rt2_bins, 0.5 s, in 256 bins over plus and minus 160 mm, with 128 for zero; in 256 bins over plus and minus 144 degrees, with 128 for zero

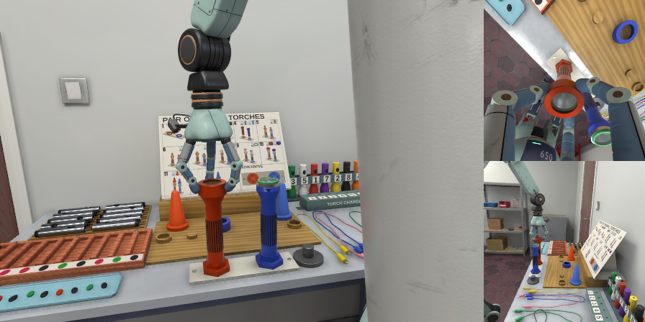R 396 111 196, 0 0 -100, 6 -100 0, 51, tips 0 -33 146, 32 8 145, -25 24 146. Base. Camera -134 303 351, 88 -43 -19, -45 -89 -3

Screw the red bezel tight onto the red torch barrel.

0 128 128 128 128 128 128 152 128 114 131 150 126 134 116 149 135 128 128 128
